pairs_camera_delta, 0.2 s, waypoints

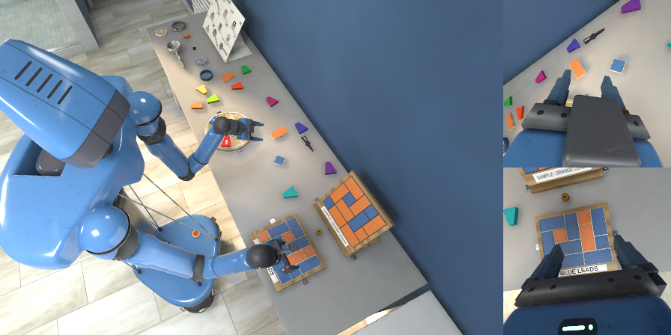R 140 338 1179, 52 23 82, 42 77 -48, 94. L 38 -167 1455, 74 6 67, -7 100 -1, 59. Base. Camera 2178, -2 -51 -86

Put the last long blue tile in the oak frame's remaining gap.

R: position x=-5 y=+0 z=-1 rotation rx=+0.0 ry=-0.3 rz=+0.0 | L: position x=+0 y=+0 z=+0 | base forward=+0 left=+0 turn_left=+0.0
